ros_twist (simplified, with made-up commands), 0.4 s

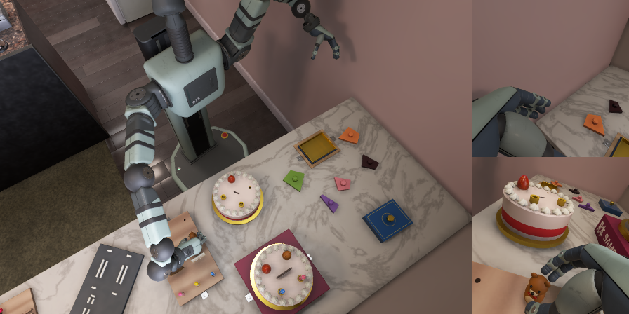R 504 -361 59, -45 20 -87, 41 91 -1, 37, tips 12 15 104, 20 63 105, 5 64 105, -8 34 56. L 336 448 265, 59 -48 -65, -52 -84 15, 81, tips 13 10 103, 18 -89 104, 3 -89 105, -11 -90 102. Base. Camera 799 -333 1133, -37 25 -90, 64 77 -5

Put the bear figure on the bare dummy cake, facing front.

right_twist: {linear: {x: -0.007, y: 0.004, z: -0.014}, angular: {x: 0.00, y: 0.00, z: 0.00}}
right_gripper: {position: 0.037}
right_thumb: {thumb_x: 0.000, thumb_y: 0.000, thumb_z: 0.000}
right_index: {index_x: 0.000, index_y: 0.000, index_z: 0.000}
right_middle: {middle_x: 0.000, middle_y: 0.000, middle_z: 0.000}
right_ring: {ring_x: 0.000, ring_y: 0.000, ring_z: 0.000}
left_twist: {linear: {x: 0.000, y: 0.000, z: 0.000}, angular: {x: 0.00, y: 0.00, z: 0.00}}
left_gripper: {position: 0.081}
left_thumb: {thumb_x: 0.000, thumb_y: 0.000, thumb_z: 0.000}
left_index: {index_x: 0.000, index_y: 0.000, index_z: 0.000}
left_middle: {middle_x: 0.000, middle_y: 0.000, middle_z: 0.000}
left_ring: {ring_x: 0.000, ring_y: 0.000, ring_z: 0.000}
cmd_vel: {linear: {x: 0.000, y: 0.000}, angular: {z: 0.000}}
